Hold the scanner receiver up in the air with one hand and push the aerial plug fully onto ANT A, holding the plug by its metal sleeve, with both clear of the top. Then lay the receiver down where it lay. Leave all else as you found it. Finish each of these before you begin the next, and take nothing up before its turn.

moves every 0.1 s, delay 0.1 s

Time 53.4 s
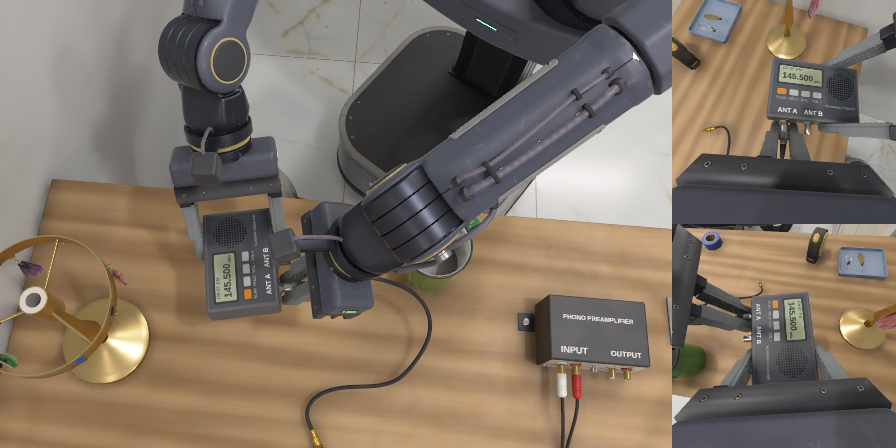C570 R472675307508580441401500487080e493593407 L486676295449586493487500599013e578596338

hold
L500499501
hold
L501498501500501500500
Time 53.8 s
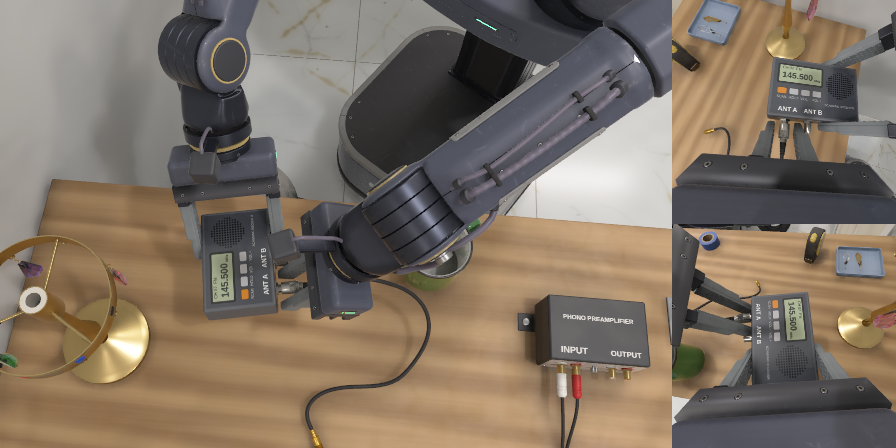C570 R471675307507581441401500488080e493593407 L485676295448585493488500599026e578596337

L506490502
L511480503
L511468506499502500500
R500496502 L506460510499505499519
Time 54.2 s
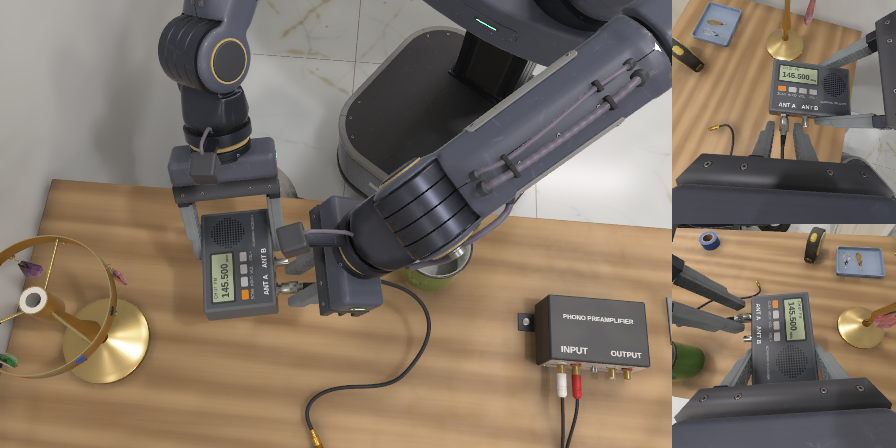C570 R471675307507581441401500488080e493593407 L489671295448585494489500599026e580594338

R496488505500496500500 L493456515499510499500
R491478508500492500500 L482456518499513499538
R485466511500489500500 L475457520499515498500
R483459514500486501500 L475459521499515498500
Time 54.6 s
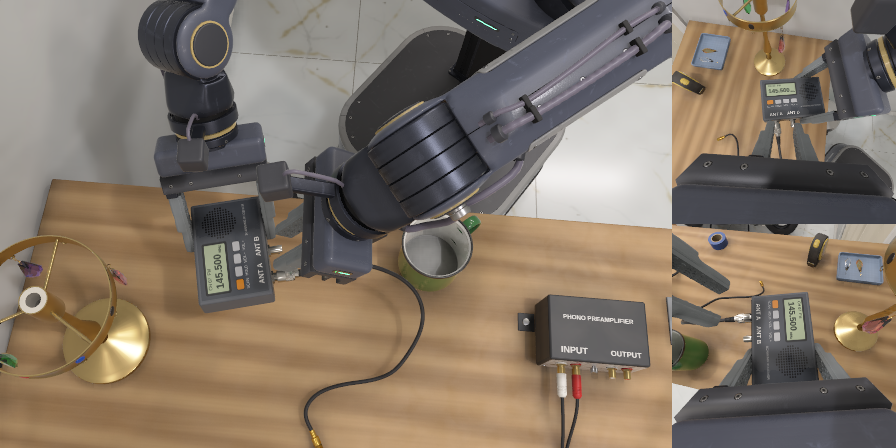C570 R469669309511581442402499480080e491592409 L484652301449586500504502600033e581589342

R483455516500483501500 L479462520499516498500
R486459516500481501500 L484469518498517498515
R492469515500480501500 L491479514498518498500
R499481514500481500500 L498490511499518498517
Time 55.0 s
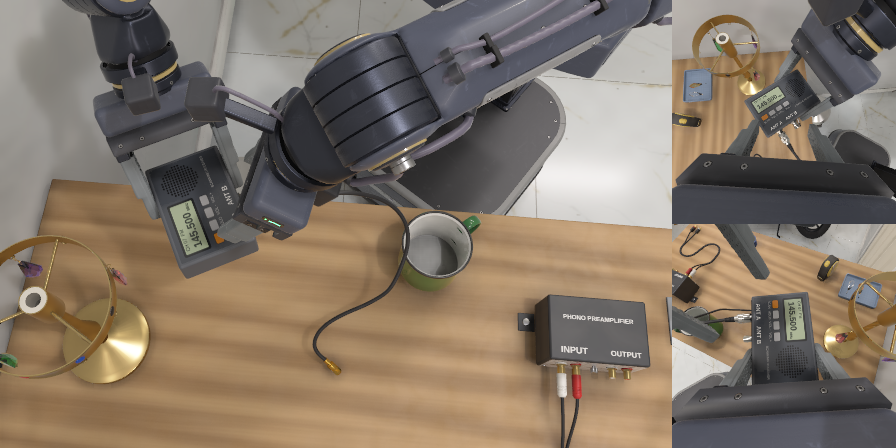C570 R462652315524582447410498456080e485591414 L476637309453588510528504596070e571591344

R507492512500481500500 L503496509499518498500
R511500511501481501500 L505498509499518498516
R512503510501483501500 L505499507499516498500
R510502509500486500500 L505500506499513498504
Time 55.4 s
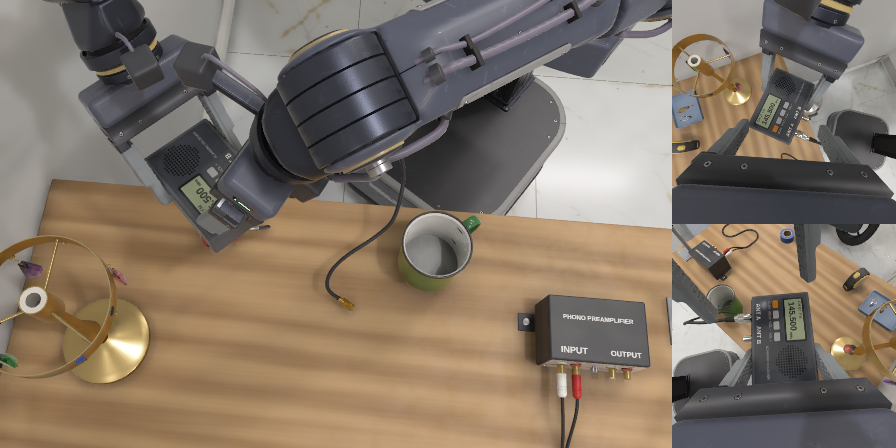C570 R465650319536583457426497432080e481594414 L477636312460589521553504585099e565596344

R507501508500490500500 L503500505499510499500
R505501506500493500500 L503499504499506499500
L502500503500503499500
R502499501500499499500
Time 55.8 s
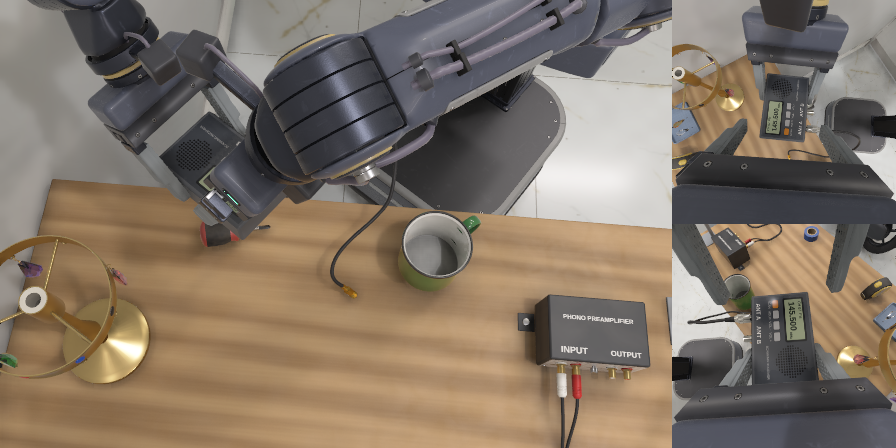C570 R467651322542583463437497423080e480596413 L478636314465590524563504577103e561599344

R501498501
hold
hold
hold
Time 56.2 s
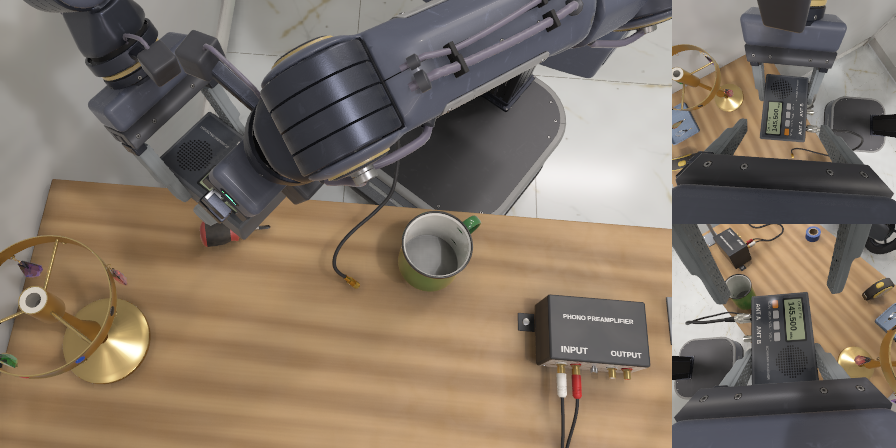C570 R467651322542583463437498423080e480597413 L478636314465590525564503577103e561599344

R501498501 L502499501
hold
hold
hold
L498508504
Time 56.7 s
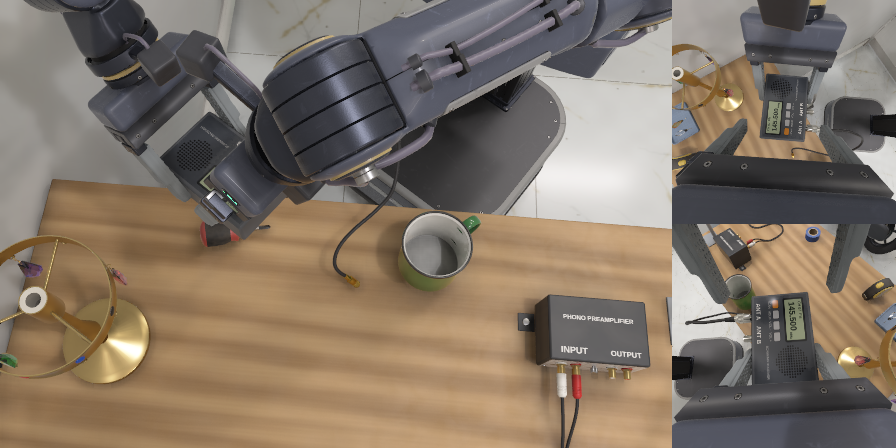C570 R467651322542583463437498423080e480597413 L478636313465590525563503577103e561599344

L495517506500500500496
L492523508
L492523508500500501494
L493519507
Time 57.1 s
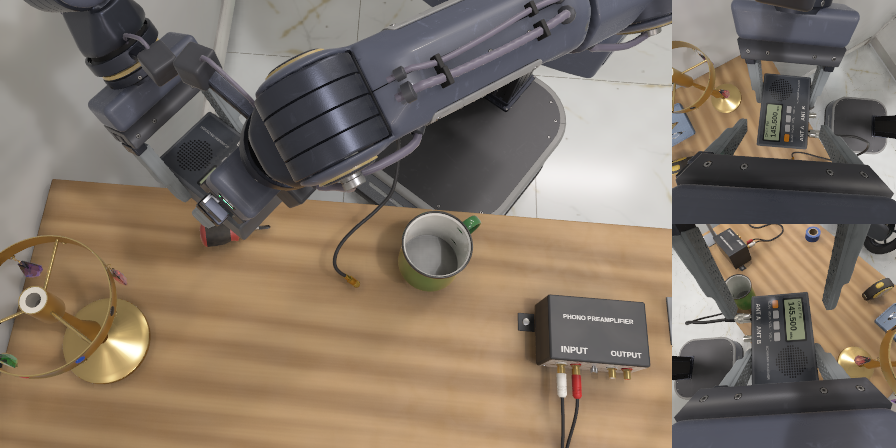C570 R467651322542583463437498423080e480597413 L476642315465590525563503577103e561600344

L495512505
L498506503
hold
hold
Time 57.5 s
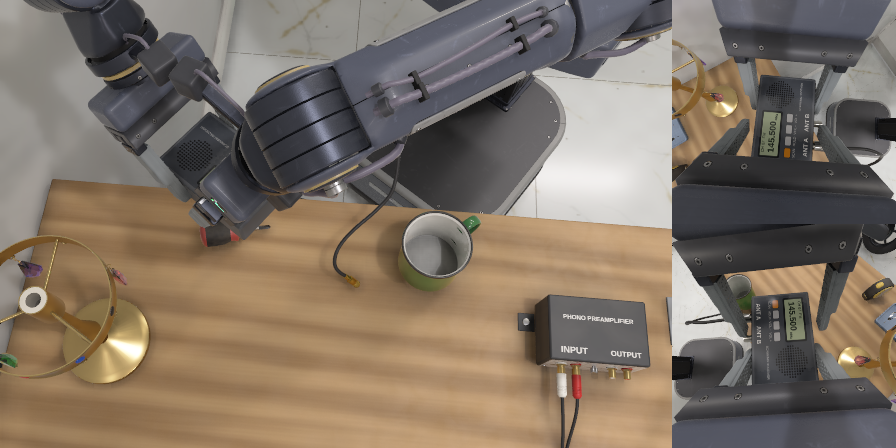C570 R467651322542583463437498423080e480597413 L473648317465590525564503577097e561600343

L501499501500500500460
L501499501500500500460
L501500502500500500460
L501500502500500500460
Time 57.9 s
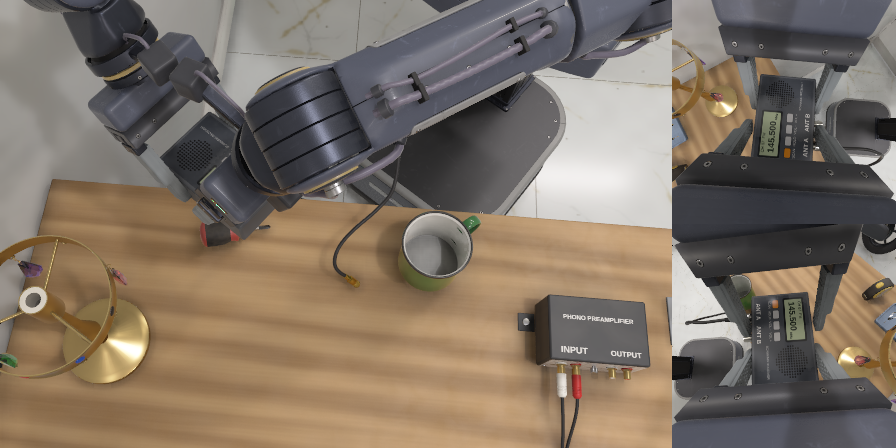C570 R467651322542583463437498423080e480597413 L473649317465590525563503577081e561601343

L501499502500500500490
L501499501500500500490
L501499501500500500490
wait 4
R501499501500500500522
hold
hold
hold
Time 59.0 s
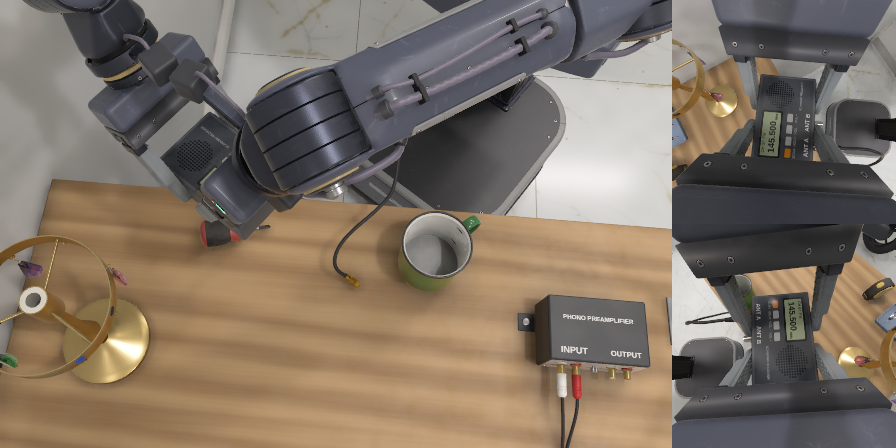C570 R467651322542583463437498422080e480597413 L473649317465590525563503577080e561601343

hold
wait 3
R501500501500500500504
hold
hold
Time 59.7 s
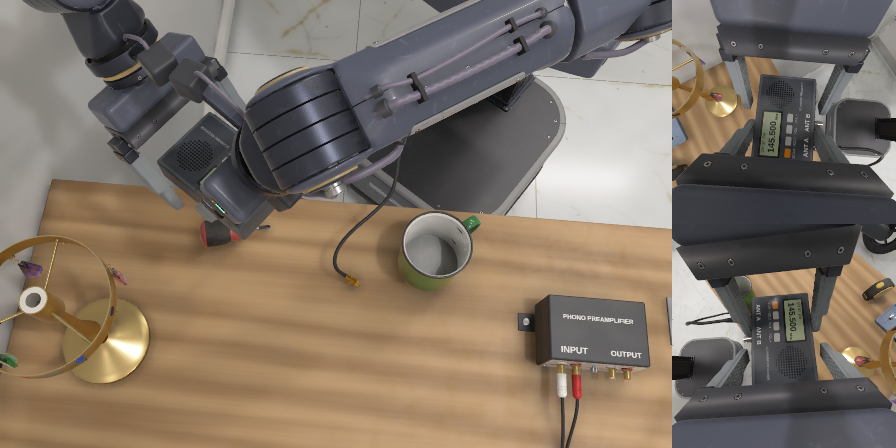C570 R467651322542583463437498423102e480597413 L473649317465590525563503577080e561601343

hold
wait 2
R498494504
R494485508
R490476515 L502503497500499500500
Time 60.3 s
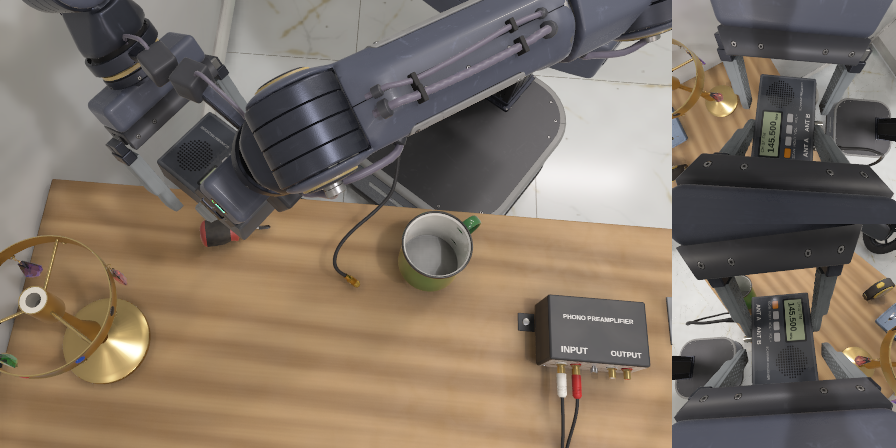C570 R467651322542583463437498422106e480597413 L473649317465590525563503577080e561601343

R488470523 L505510490500495500500
R490472530 L509518480501491500500
R495479535 L512525471501488501500
R500488533 L513531466501486501500
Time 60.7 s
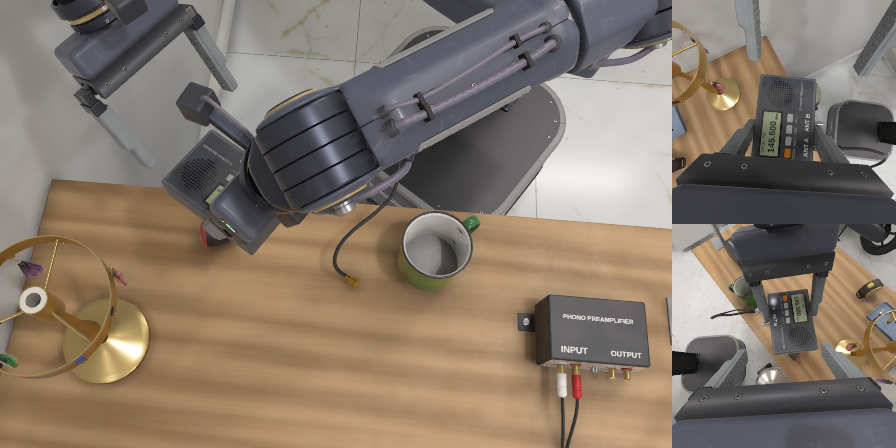C570 R462640331542583463437498423106e479591420 L475653312463590523558503581080e563602341

R502493524 L513533464501484501500
R501496514 L513535462501483500500
R501498506 L513535462501483500500
L512536463501483501500
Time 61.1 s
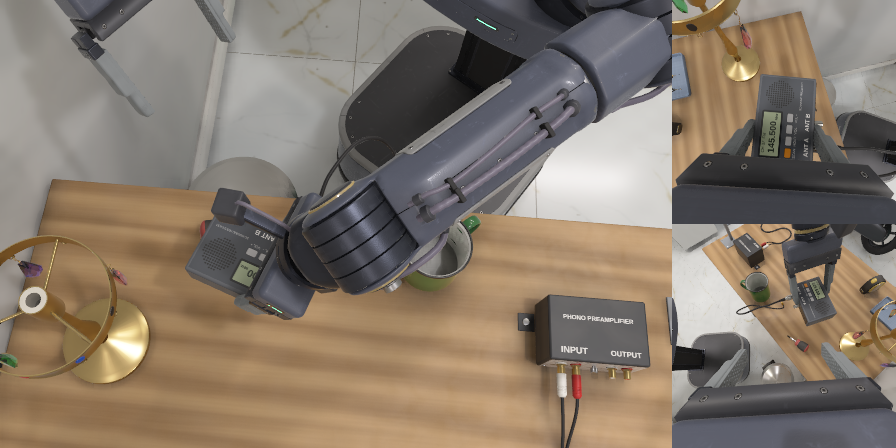C570 R462636341542583463437498423106e479583429 L480668297458590515538502592080e567608335

L512535463501483501500
L510534468501485501500
L508532476500489500500
L505527486500493500500
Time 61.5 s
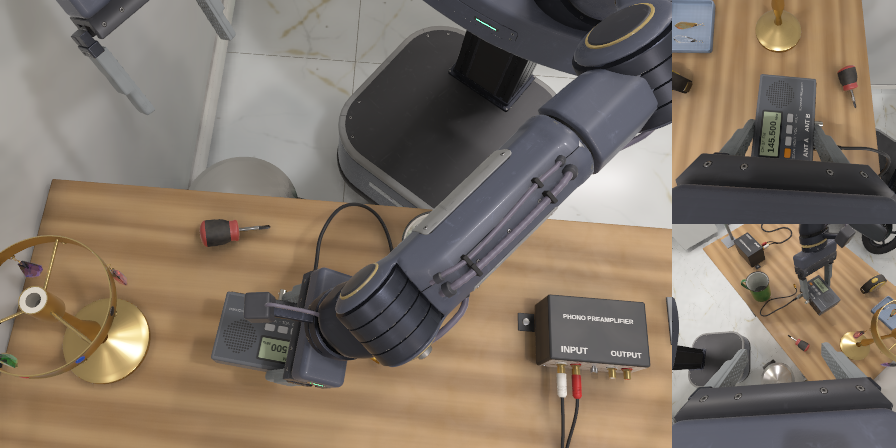C570 R462636341542583463437498423106e479583429 L484684281455589507515500599080e567618331

L502519495
L501510501
L501503502
hold
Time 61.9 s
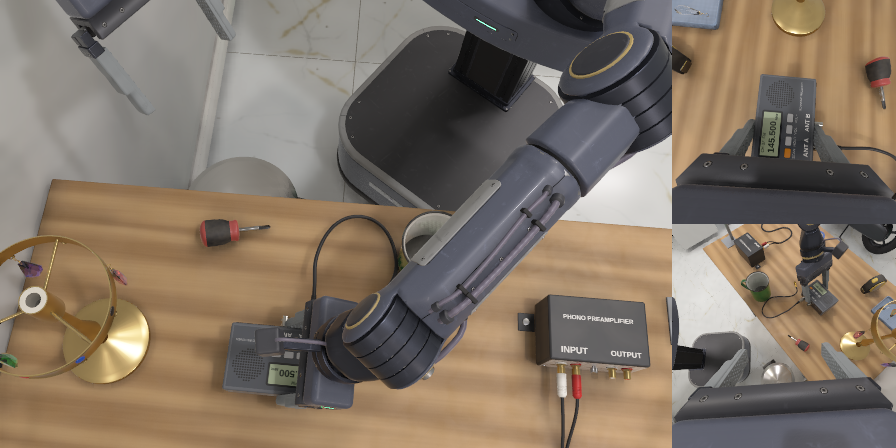C570 R462636341542583463437498423106e479583429 L485693277455589504509500600080e566624330

hold
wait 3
L500497501
hold
hold
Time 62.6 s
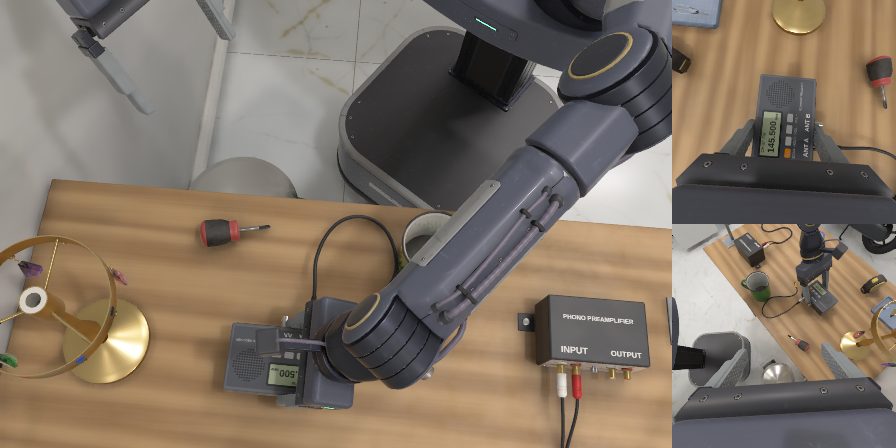C570 R462636341542583463437498423106e479583429 L485693277455589504509500600080e566624330

hold
L501502501
L500505501
L500507501
L500506501499499501500
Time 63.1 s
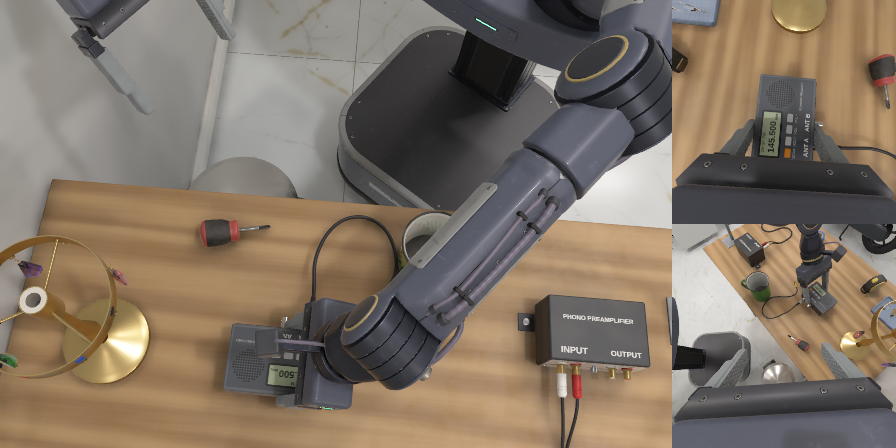C570 R462636341542583463437498423106e479583429 L485695277455589504509500600080e566625330

L500507501
L500505501
L501503502
hold
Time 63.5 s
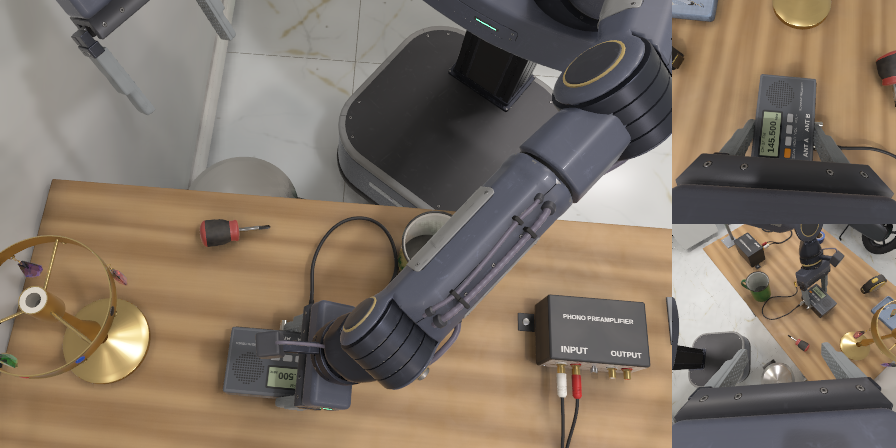C570 R462636341542583463437498423106e479583429 L485698277454589503508501600080e566627329

hold
L501499502500500500516
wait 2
L501500501
hold
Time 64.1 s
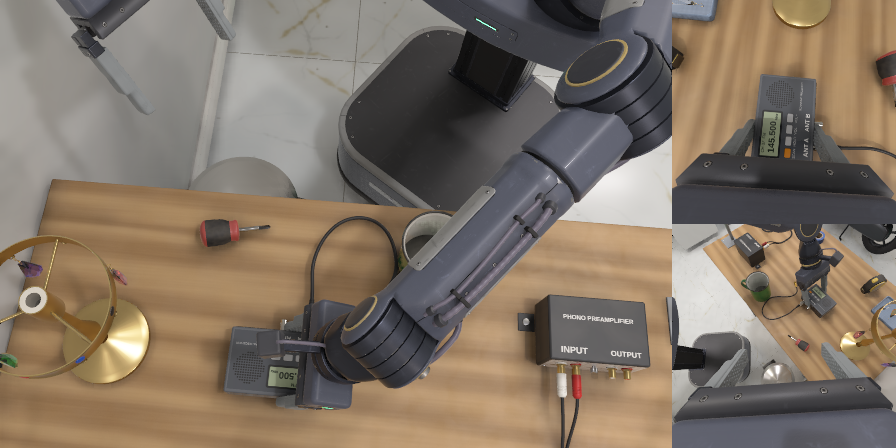C570 R462636341542583463437498423106e479583429 L485698277454589503508501600082e566626329

hold
L500498501500500500506
hold
L501497502
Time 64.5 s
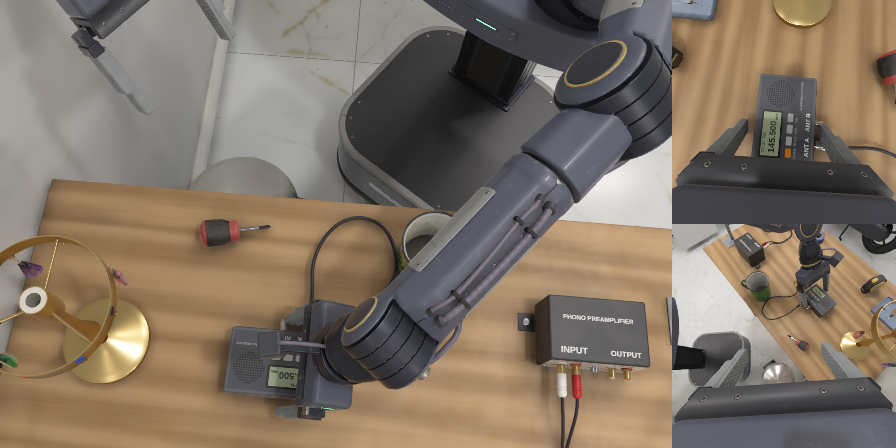C570 R462636341542583463437498423106e479583429 L485698277454589503508501600102e566627329

L507489501
L512478500
L515465500
L516456501
